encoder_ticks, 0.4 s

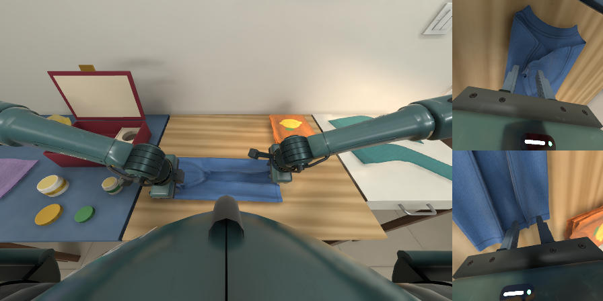R joints 101 40 -126 126 -126 63 9, 411 -160 835, 38 -1 -93, 93 -1 38, 36. L joints 102 44 -126 136 -122 66 10, 351 163 843, 29 0 -96, 96 0 29, 36. Torso joints 363. Base. Head 0 49. Camera 107 0 1288, 66 0 -75, 0 -100 0
3197,2509,610,3486,611,2765,2145,36,3213,2544,611,3590,657,2803,2164,36,363,0,0,2048,2049,2603

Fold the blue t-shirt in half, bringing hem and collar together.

3229,2502,618,3464,752,2756,2087,36,3235,2546,624,3560,815,2783,2053,36,363,0,0,2048,2049,2603
